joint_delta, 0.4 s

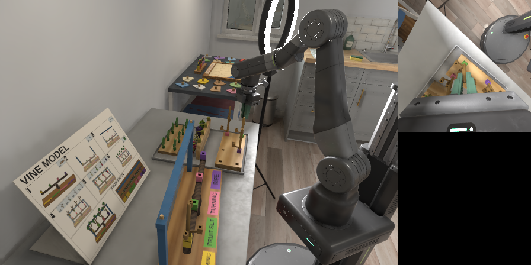R joints 75 33 84 0 63 95, 125 -490 148, 0 0 -100, -19 98 0, 8. Torso joints 408. Base. Camera 742 434 692, -34 -79 -51, -93 37 4

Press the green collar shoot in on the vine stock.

R498474473500553496492 B500500500
